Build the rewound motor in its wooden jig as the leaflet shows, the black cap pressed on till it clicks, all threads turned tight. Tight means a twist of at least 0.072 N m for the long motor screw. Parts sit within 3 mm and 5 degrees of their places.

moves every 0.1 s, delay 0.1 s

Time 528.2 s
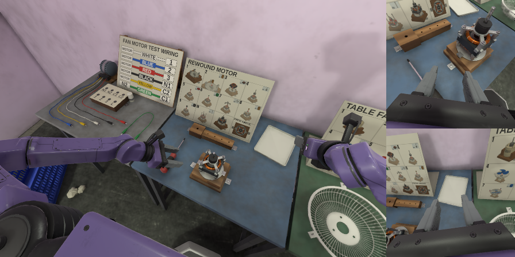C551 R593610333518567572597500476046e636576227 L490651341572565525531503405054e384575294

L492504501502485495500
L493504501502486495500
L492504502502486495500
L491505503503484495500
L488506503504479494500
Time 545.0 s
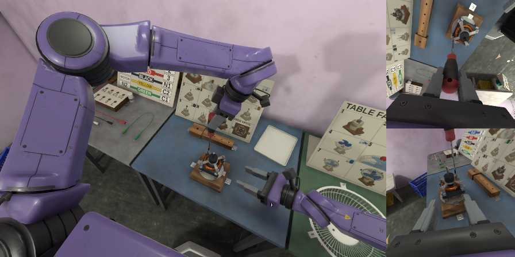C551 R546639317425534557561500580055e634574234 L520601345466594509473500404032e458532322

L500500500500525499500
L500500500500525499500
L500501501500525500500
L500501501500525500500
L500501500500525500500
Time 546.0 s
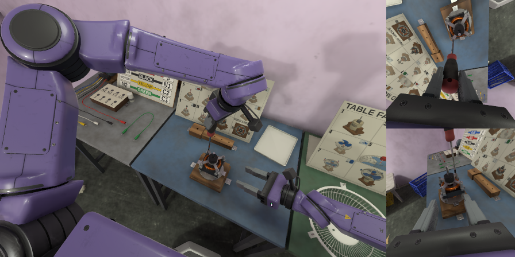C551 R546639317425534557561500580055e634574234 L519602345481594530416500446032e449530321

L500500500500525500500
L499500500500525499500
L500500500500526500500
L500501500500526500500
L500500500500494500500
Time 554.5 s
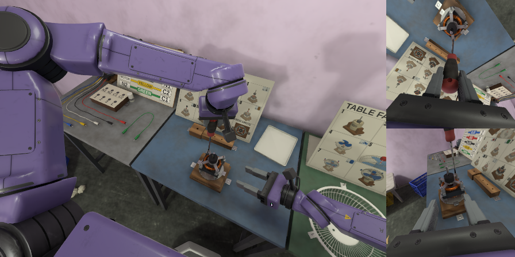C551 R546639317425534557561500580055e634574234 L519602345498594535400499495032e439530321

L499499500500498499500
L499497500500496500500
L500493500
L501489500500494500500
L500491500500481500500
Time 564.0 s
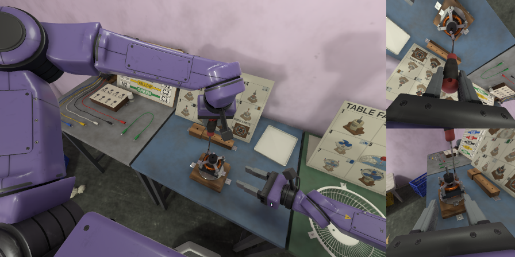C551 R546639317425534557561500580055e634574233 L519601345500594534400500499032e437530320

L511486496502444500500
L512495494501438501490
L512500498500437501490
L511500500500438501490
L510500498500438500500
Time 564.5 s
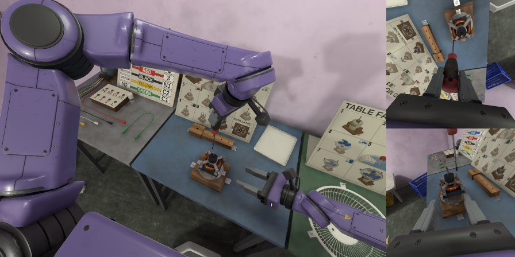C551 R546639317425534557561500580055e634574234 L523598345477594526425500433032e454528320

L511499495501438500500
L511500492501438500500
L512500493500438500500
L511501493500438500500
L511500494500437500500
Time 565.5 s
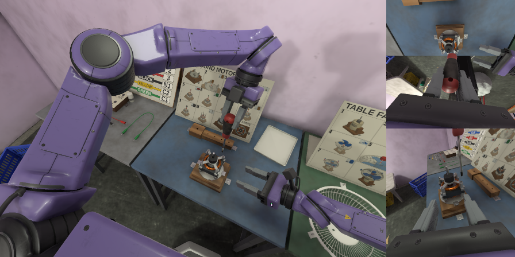C551 R546639317425534557561500580055e634574234 L532598340480594472582500443032e464540325

L504502495
L504501495500492500500
hold
hold
hold
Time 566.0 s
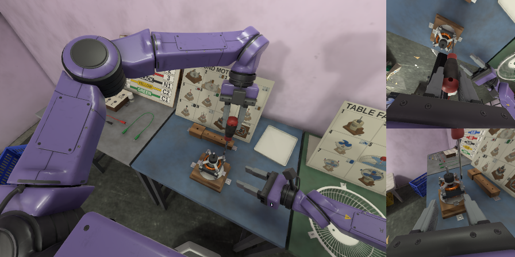C551 R546639317425534557561500580055e634574234 L533599339492594466597500478032e459543328

hold
hold
hold
L500501500
L500503500
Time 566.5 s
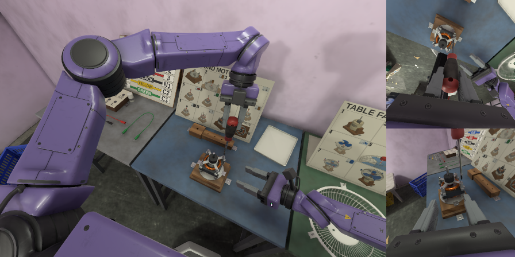C551 R546639317425534557561500580055e634574234 L533599339492594466597500478032e459543328

L499504500
L499502500
L499500499500504500500
L500499499500512500500
L500500499500519500500
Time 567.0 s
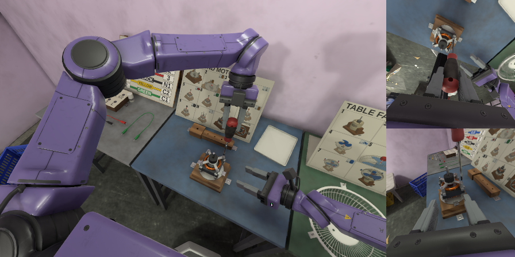C551 R546639317425534557561500580055e634574234 L533600339492594466597500477032e459543328

L501501500500523500500
L500502500500525500500
L500501500500525500500
L500500500500525500500
L500500500500525500500
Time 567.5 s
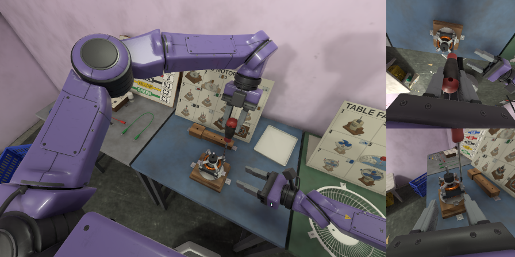C551 R546639317425534557561500580055e634574234 L533601338482594470585499448032e464542326

L500501499500525500500
L500501499500525500500
L500501500500525500500
L500501500500525500500
L500501500500525500500
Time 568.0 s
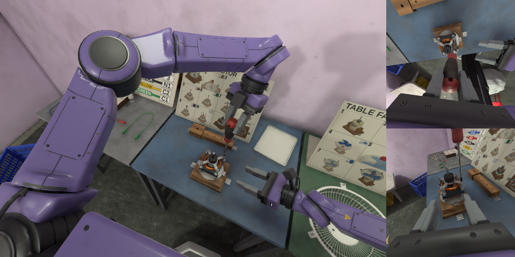C551 R546639317425534557561500580055e634574234 L533601338473594478562500421032e469539324

L500501500500525500500
L500501500500525500500
L500501500500525500500
L500501500500525500500
L500501500500525500500
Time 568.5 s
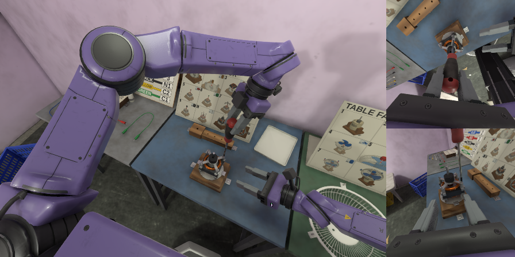C551 R546639317425534557561500580055e634574234 L533601338466594489529500404032e472537321

L500501500500525500500
L500501500500526500500
L499500500500525500500
L499500500500525500500
L499501500499525500500
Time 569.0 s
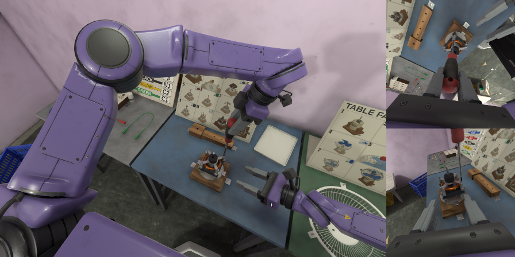C551 R546639317425534557561500580055e634574234 L533601338465594503493500400032e472534320

L500501500499525500500
L500499500500525499500
L500499499500525499500
L500500499500525499500
L500500500500525500500
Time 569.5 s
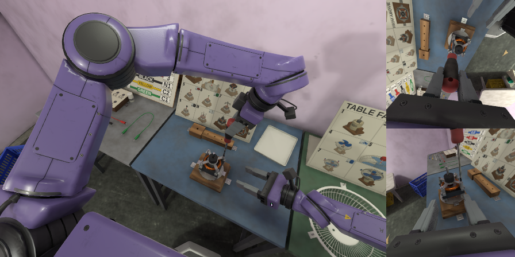C551 R546639317425534557561500580055e634574234 L533601338468594515458500409032e469532319

L501500500500525500500
L501500500500525500500
L500500500500525500500
L500500500500525500500
L500500500500525500500
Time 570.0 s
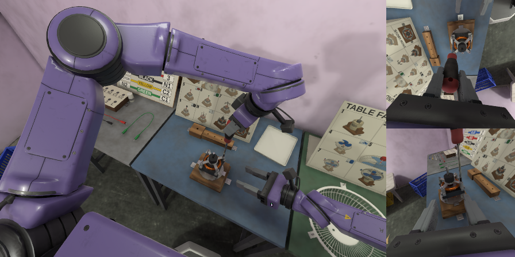C551 R546639317425534557561500580055e634574234 L533601338475594525428500430032e465530319

L500500500500525500500
L500500500500525500500
L500501500500525500500
L500500500500525500500
L500500500500525500500
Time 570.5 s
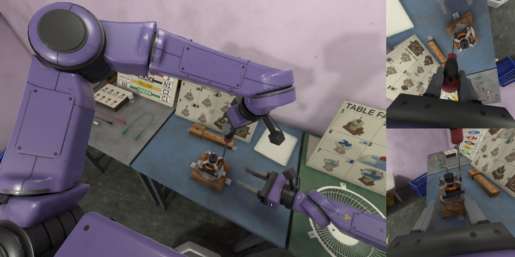C551 R546639317425534557561500580055e634574234 L533601338486594532408500460032e460529320

L500501500500525500500
L500501500500525500500
L500501500500524500500
L500501500500525500500
L500501500499525500500
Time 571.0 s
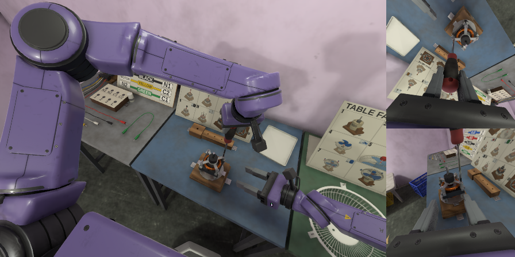C551 R546639317425534557561500580055e635574234 L533601338498594535400500496032e453529321

L500501500499525500500
L499501500499525500500
L499501500500525500500
L500501500500520500500
L500501500500513500500
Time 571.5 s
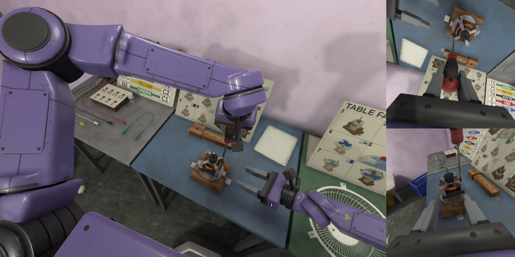C551 R546639317425534557561500580055e634574234 L533601338511594533405500532032e445531322

hold
hold
hold
L500501500500495500500
L500501500500491500500
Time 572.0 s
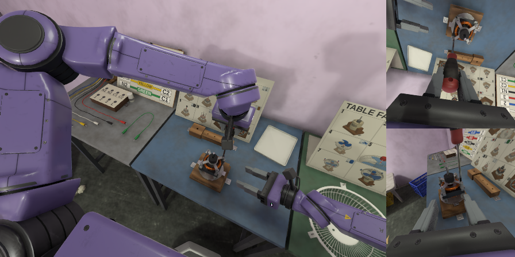C551 R546639317425534557561500580055e634574234 L533601338515594532410500543032e443532323

L500501500499491500500
hold
hold
hold
L500500500500496500500
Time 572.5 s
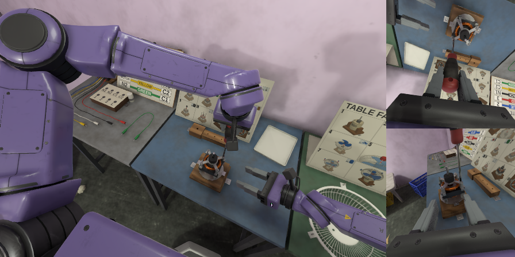C551 R546639317425534557561500580055e634574234 L533601338512594533406500535032e444531322

L500499500500493500500
L500494500500493500500
L500490500500492500500
L500490500500478500500
L500495500500460501500
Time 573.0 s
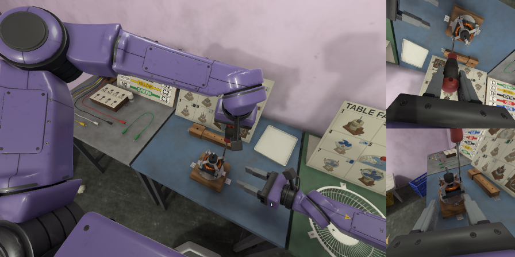C551 R546639317425534557561500580055e634574234 L533600338510594534404500529032e445530322

L501498500500446501500
L502500500500440501500
L501500500500439500500
L500501500501438500500
L499500500501439500500
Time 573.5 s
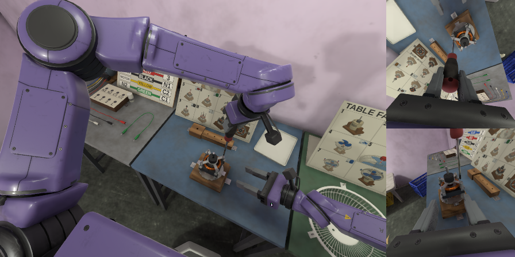C551 R546639317425534557561500580055e634574234 L533599338485594531408499460032e459528319

L499500500501439500500
L500500500501439500500
L501500500501439500500
L500501500500439500500
L500501500500439500500
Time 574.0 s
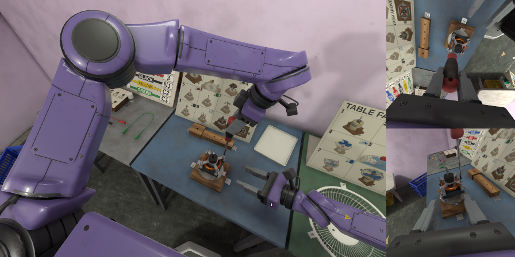C551 R546639317425534557561500580055e634574234 L533599338466594509474500404032e471531318

L499501500500439500500
L499500501500439501500
L499500500500439501500
L500500500500439500500
L499500500501438500500
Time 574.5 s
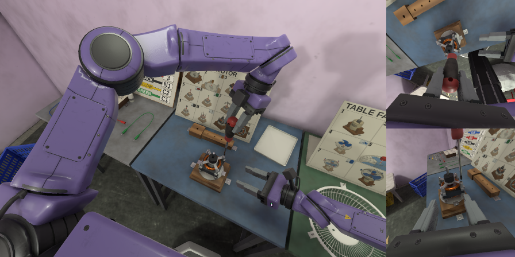C551 R546639317425534557561500580055e634574234 L533599338471593479558500418032e470538322

L499500500500441500500
L499500500500458500500
L500500500499477500500
hold
hold
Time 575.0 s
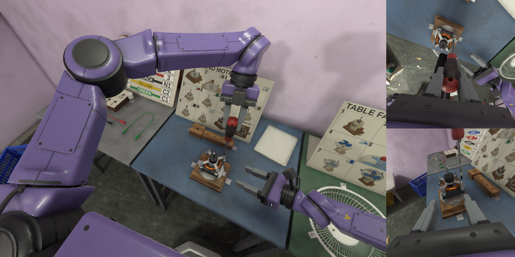C551 R546639317425534557561500580055e635574233 L533599338492594466597500476032e460543327

hold
hold
hold
L499500500
L499502500
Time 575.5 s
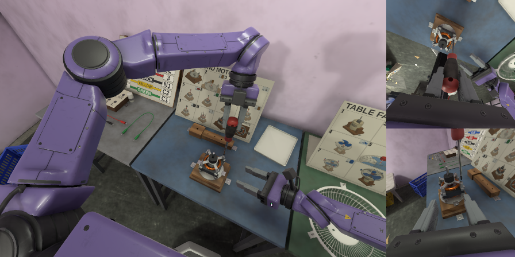C551 R546639317425534557561500580055e634574234 L533599338492593465597500478032e459543328

L498504499
hold
L499501499500501500500
L499499500500508500500
L500500500500516500500
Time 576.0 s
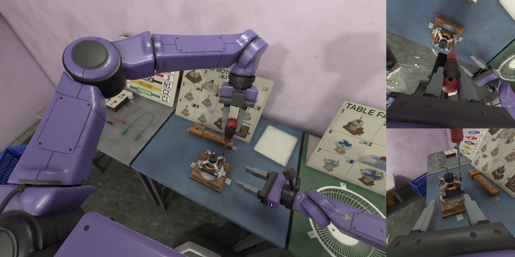C551 R546639317425534557561500580055e634574234 L533601338492593465597500477032e459544328

L500501500500522500500
L501501500500524500500
L500501500500525500500
L500501500500525500500
L499501500500525500500
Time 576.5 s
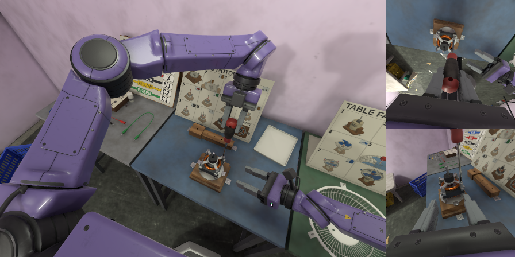C551 R546639317425534557561500580055e634574234 L533601338483593469587500451032e464542326

L500500500501525500500
L500500500501525500500
L500501501501525500500
L500501501501525500500
L500501501500525500500
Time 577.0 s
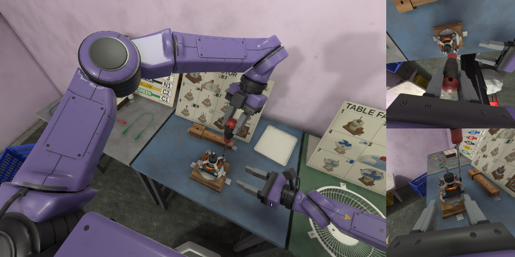C551 R546639317425534557561500580055e634574234 L533601338473593477564500423032e469540324

L500501501501525500500
L500501501501525500500
L500501501501525500500
L500501501501525500500
L500501501500525500500
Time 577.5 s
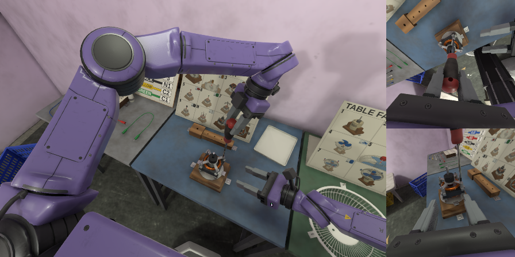C551 R546639317425534557561500580055e634574234 L533601338466593488533500406032e472537322

L500501501500525500500
L500501501501525500500
L500501501501525500500
L500501500501525500500
L500501501500525500500
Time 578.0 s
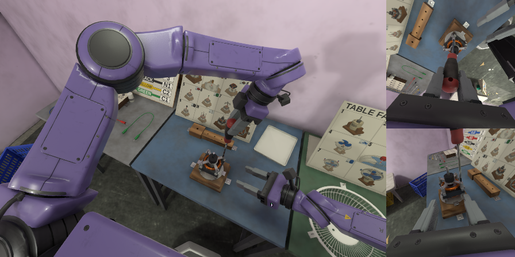C551 R546639317425534557561500580055e634574234 L533601339464593501497500400032e472535320

L500500501500525500500
L500500501500525500500
L500500501500525500500
L500500501500525500500
L500501500500525500500
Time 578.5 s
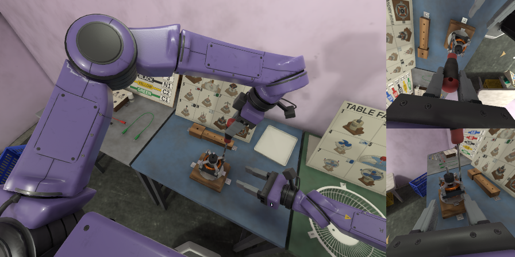C551 R546639317425534557561500580055e634574234 L533601339467593513461499408032e470532319

L500500500500525500500
L500500500500525500500
L500500500500525500500
L500500500500525500500
L500500500500525500500
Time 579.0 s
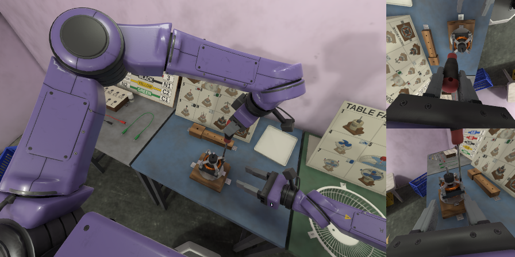C551 R546639317425534557561500580055e634574234 L533601339474594524431499428032e466530319

L500500500500525500500
L500501500500526500500
L500501500500526500500
L500501500500525500500
L500500500500520500500
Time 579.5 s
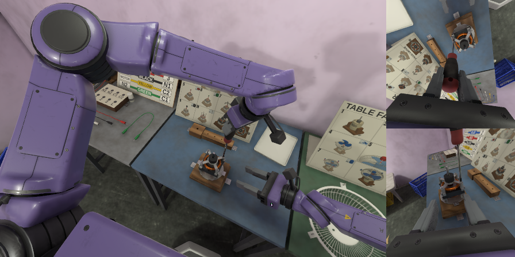C551 R546639317425534557561500580055e634574234 L533601339485594532410500457032e460529320

L500501501500515500500
L500500501500499500500
hold
hold
L500500500
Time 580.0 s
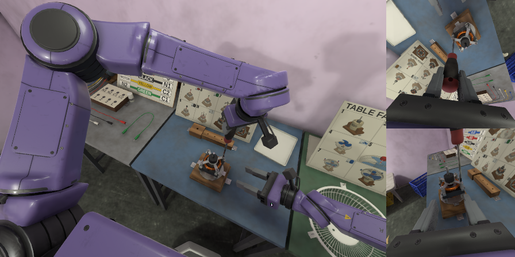C551 R546639317425534557561500580055e635574234 L533601339489594533405500470032e458529320

hold
hold
L500499500500497500500
L500498500500494500500
L500494500500494500500
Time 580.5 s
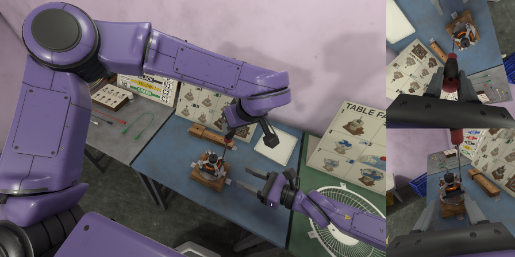C551 R546639317425534557561500580055e635574234 L533601338489594533405500467032e458529320

L500490499500495500500
L499490497500483500500
L498492493500464500500
L498496490500447500500
L499497488500440500500
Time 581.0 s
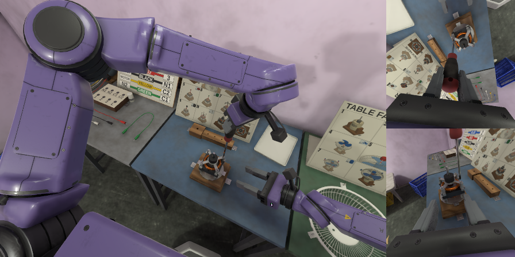C551 R546639317425534557561500580055e635574234 L533598338482594530414500449032e461528319

L499498487500438500500
L497498487500438500500
L494499487500438500500
L493499487500438500500
L492500487500438500500
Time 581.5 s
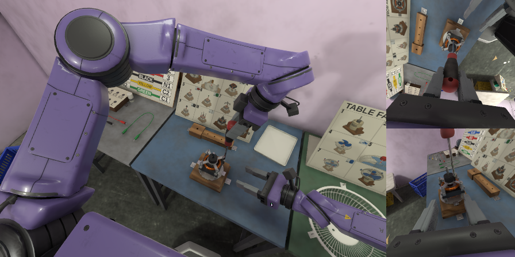C551 R546639317425534557561500580055e634574234 L532598332466594505485500401032e469531318

L492500487500437500500
L492501488500437500500
L492501489500437500500
L493501491499438500500
L493502492499439500500
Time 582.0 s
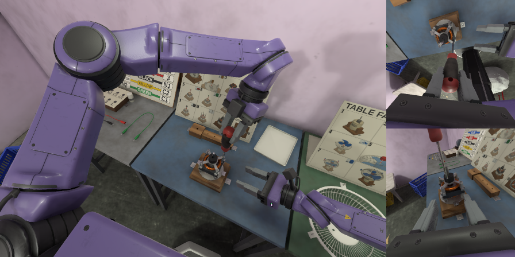C551 R546639317425534557561500580055e634574234 L529598327475594477568500427032e460537324

L493502493499454500500
L493502494500473501500
hold
hold
L500500499
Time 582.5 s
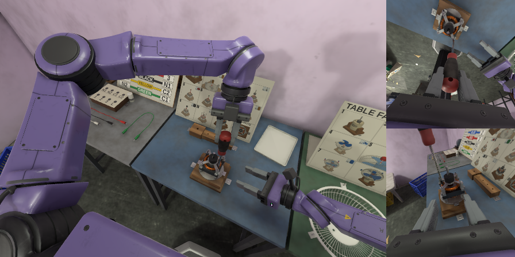C551 R546639317425534557561500580055e635574234 L526599324492594466597500477032e448542328

hold
hold
hold
hold
L500500498
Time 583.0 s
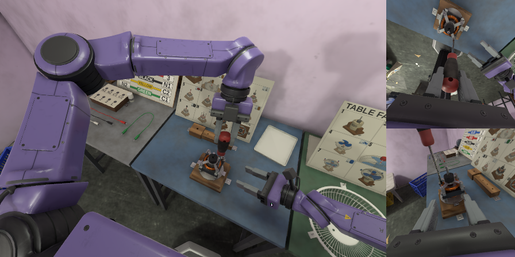C551 R546639317425534557561500580055e635574234 L526599324492594466597500477032e448542328

hold
L500500498
hold
L500499499
hold
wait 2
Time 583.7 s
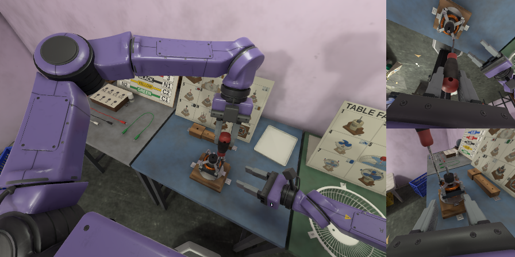C551 R546639317425534557561500580055e634574234 L526599324492594466597500477032e448542328

L500500500
L500503500
L500506500
L499507500
L499506500500501499500
L499504500500508499500
L500503500500516500500
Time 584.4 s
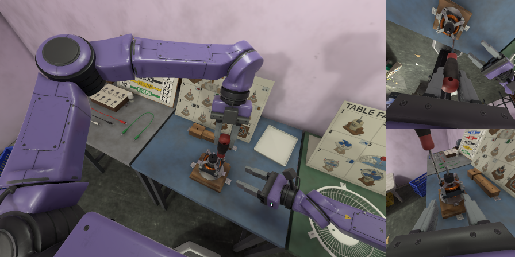C551 R546639317425534557561500580055e634574234 L526601324492594467597500477032e448543328

L500502500500522500500
L501502500500524500500
L500502500500525500500
L499502501500525499500
L499502501500526499500
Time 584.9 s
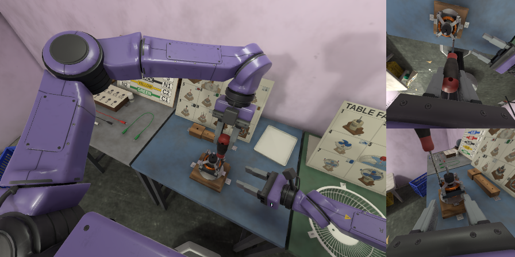C551 R546639317425534557561500580055e634574234 L526601324482594470587501451031e453541327

L499502501500525499500
L500502501500525500500
L500502501500525500500
L500501501500526500500
L500501501500526499500
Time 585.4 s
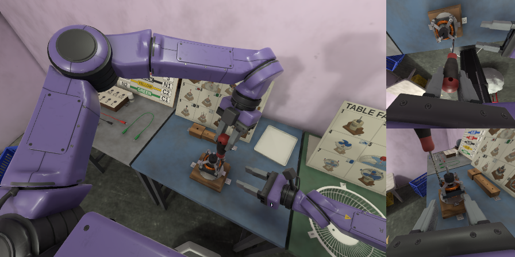C551 R546639317425534557561500580055e634574234 L526601324473594478564500423031e458538325

L500501500500525499500
L500502500500525499500
L500502501500526500500
L500501501500525500500
L500501501500521500500
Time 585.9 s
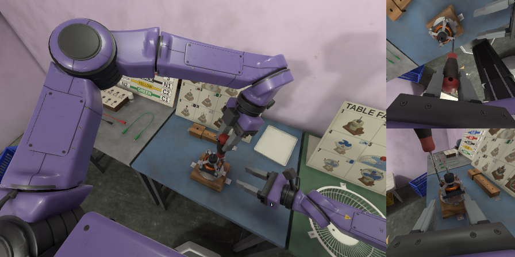C551 R546639317425534557561500580055e635574234 L526601324467594489533500406031e461535323

L500501501500516499500
L500502501500512499500
L500500500500500500500
L500500500
hold
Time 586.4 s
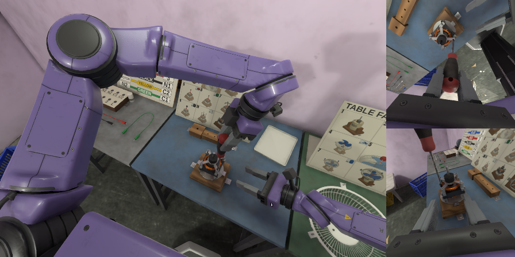C551 R546639317425534557561500580055e635574234 L526601325465594495513500401031e462533322

hold
hold
hold
L500500500500504500500
L500501500500509500500
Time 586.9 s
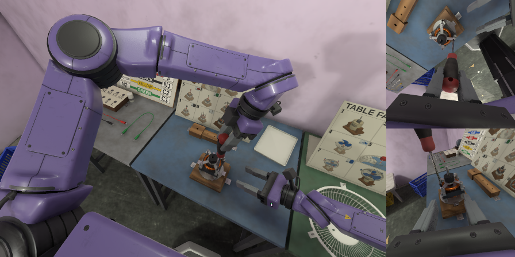C551 R546639317425534557561500580055e634574234 L525601324466594494517500401031e462533322

L500501500500514500500
L500501500500516500500
L500500500500500500500
hold
hold
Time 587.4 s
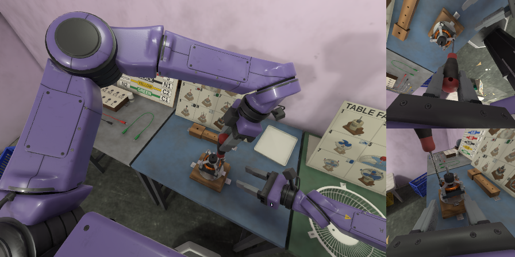C551 R546639317425534557561500580055e634574234 L526601324465594499504500400031e463532321

hold
hold
L500499500500496500500
L500497500500493500500
L500493500
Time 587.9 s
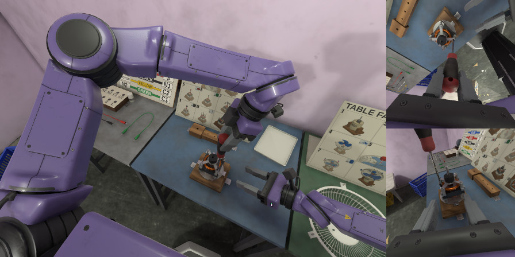C551 R546639317425534557561500580055e634574234 L526601324465594496510500401031e463533322

L498489500500493500500
L491489499500477500500
L484492500500457500500
L478496504500441500500
L475498508500434500500
